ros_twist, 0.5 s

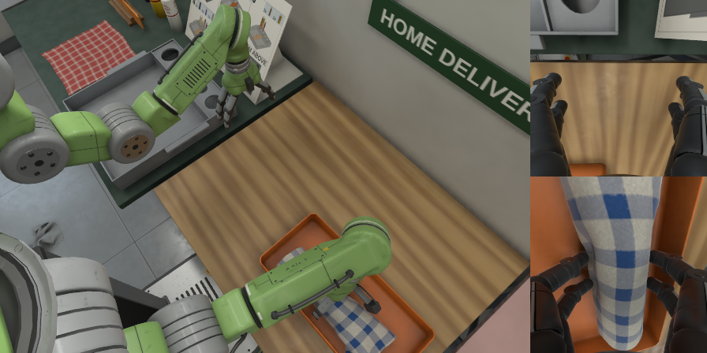R 367 -254 33, -24 -2 -97, -97 -9 25, 67, tips 18 -41 147, 18 41 147, -18 41 147, -18 -41 146. L 493 241 104, 0 0 -100, 100 2 0, 126, tips 18 75 147, 18 -74 146, -18 -74 146, -18 74 147. Base. Camera 241 -309 840, 20 42 -89, 82 -57 -8

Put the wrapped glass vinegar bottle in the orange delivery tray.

right_twist: {linear: {x: 0.023, y: 0.003, z: 0.137}, angular: {x: 0.00, y: 0.00, z: 0.00}}
right_gripper: {position: 0.072}
right_thumb: {thumb_x: 0.000, thumb_y: -0.006, thumb_z: 0.000}
right_index: {index_x: 0.000, index_y: 0.007, index_z: 0.000}
right_middle: {middle_x: 0.000, middle_y: 0.007, middle_z: 0.000}
right_ring: {ring_x: 0.000, ring_y: -0.006, ring_z: 0.000}
left_twist: {linear: {x: 0.000, y: 0.000, z: 0.000}, angular: {x: 0.00, y: 0.00, z: 0.00}}
left_gripper: {position: 0.126}
left_thumb: {thumb_x: 0.000, thumb_y: 0.000, thumb_z: 0.000}
left_index: {index_x: 0.000, index_y: 0.000, index_z: 0.000}
left_middle: {middle_x: 0.000, middle_y: 0.000, middle_z: 0.000}
left_ring: {ring_x: 0.000, ring_y: 0.000, ring_z: 0.000}
cmd_vel: {linear: {x: 0.000, y: 0.000}, angular: {z: 0.000}}
